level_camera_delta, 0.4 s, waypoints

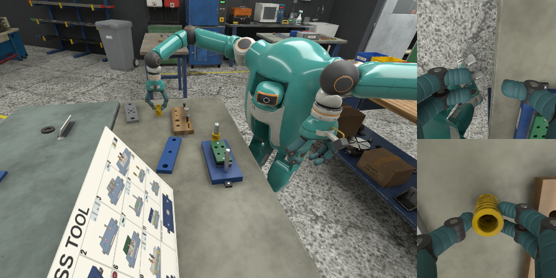R -245 503 1004, 0 100 1, 98 0 19, 25, tips 0 -22 145, 12 21 146, -12 21 146. L 277 377 441, 0 100 1, -98 0 -18, 30, tips 0 24 130, 12 -23 131, -12 -23 131. Base. Camera 553, 2 57 82, 100 -3 0

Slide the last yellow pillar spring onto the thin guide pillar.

R513477480500500500485t500506498i500495498m500496499 L500500500t500500500i500500500m500499500 B500500500
